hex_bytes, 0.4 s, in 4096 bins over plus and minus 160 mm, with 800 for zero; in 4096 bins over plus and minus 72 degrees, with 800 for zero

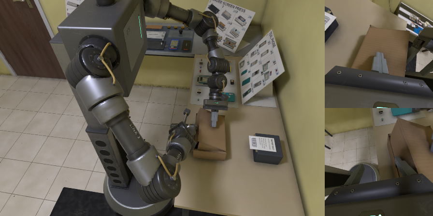R 66 888 693, 16 70 69, 99 -7 -15, 89. L 205 866 683, -11 70 -71, -99 -11 3, 0. Base. Camera 981, -4 73 68, 100 5 0

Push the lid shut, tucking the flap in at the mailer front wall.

8048177F980F7FE8102E67F980A80B800800800FFF800800800
